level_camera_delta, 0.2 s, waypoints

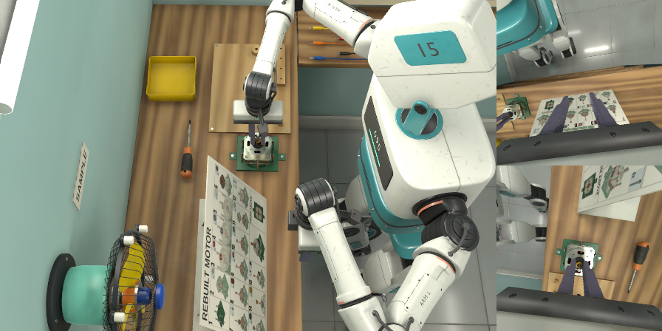R 20 1478 854, 0 100 0, -100 0 2, 17. L 121 1295 473, 0 100 0, -2 0 -100, 51. Base. Camera 1578, 0 89 46, 100 1 0

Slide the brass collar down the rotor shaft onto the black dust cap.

R500500500500500500515 L500500500 B500500500
